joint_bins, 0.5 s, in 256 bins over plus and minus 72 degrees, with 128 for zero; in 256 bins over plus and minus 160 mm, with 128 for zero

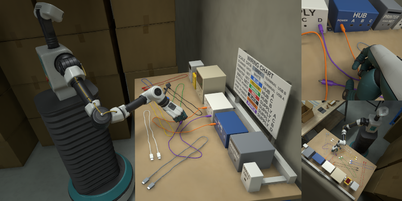R joints -1 52 99 17 -73 89, 447 -562 908, 28 9 -96, 31 -95 0, 12, tips 17 28 106, 17 66 108, 6 43 74, -10 40 66, -22 39 60. Torso joints 370. Base. Camera -168 -1308 1658, 43 73 -53, 82 -56 -10

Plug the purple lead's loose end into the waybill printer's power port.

121 130 126 135 149 120 33 128 128 128 128 128 128 128 128 128 128 128 128 128 128 128 128 128 128 128
